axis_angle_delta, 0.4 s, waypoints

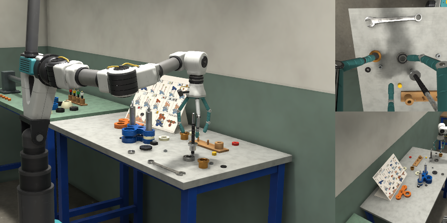R 476 -553 136, 0 0 -100, 50 87 0, 90, tips 0 -52 200, 44 26 199, -45 26 200. Base. Camera -815 -2115 644, 58 79 -21, 81 -59 1

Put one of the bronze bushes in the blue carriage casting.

position: -0.3 -6.3 -7.0; rotation: -0.84 -0.54 -0.12 0.5; gripper: 9.0; index: 0.1 0.0 0.0; middle: 0.0 0.0 0.0
base: 0.0 0.0 0.0
